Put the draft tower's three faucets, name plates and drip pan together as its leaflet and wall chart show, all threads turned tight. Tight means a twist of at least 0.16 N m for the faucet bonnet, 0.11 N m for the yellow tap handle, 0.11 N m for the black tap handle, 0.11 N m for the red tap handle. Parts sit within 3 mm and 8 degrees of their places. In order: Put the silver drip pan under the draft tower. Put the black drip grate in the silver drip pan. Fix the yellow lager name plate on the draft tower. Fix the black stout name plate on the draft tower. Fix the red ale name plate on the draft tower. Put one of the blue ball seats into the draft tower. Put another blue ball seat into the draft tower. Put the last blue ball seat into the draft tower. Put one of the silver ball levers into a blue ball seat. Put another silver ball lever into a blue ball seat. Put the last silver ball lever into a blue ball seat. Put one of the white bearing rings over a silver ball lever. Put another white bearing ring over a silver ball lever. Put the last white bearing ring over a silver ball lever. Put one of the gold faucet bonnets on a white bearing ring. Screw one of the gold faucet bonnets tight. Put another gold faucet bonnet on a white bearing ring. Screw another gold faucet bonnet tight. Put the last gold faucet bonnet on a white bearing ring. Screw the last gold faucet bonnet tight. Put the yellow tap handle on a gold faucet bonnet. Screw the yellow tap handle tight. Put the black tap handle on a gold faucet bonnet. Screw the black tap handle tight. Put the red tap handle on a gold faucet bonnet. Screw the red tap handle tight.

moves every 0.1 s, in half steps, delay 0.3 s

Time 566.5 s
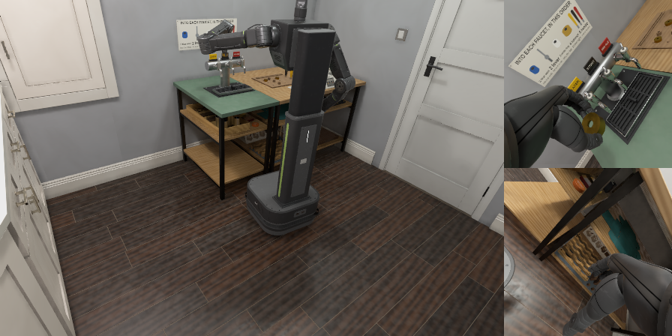C533 R623730744520598502442510581081t513490603i518589604m503590605r489590602l476588586e651626681 L464611773500600500531500405029t512483604i520442605m506441605r492464547l481465543e449579677

B517502495
hold
hold
hold
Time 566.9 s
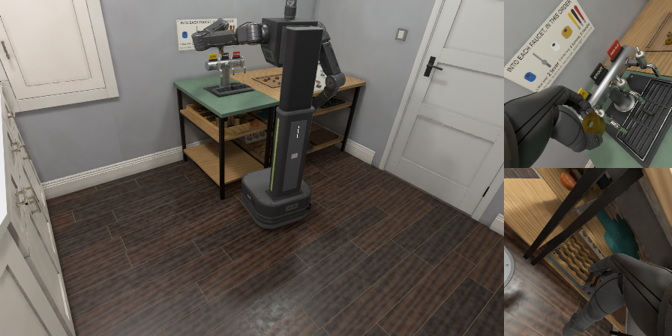C533 R615730756520598501445510583081t513490603i518589604m503590605r489590602l476588586e640626693 L458611790500600500528500404029t512483604i520442605m506441605r492464547l481465543e438579696

hold
hold
hold
hold
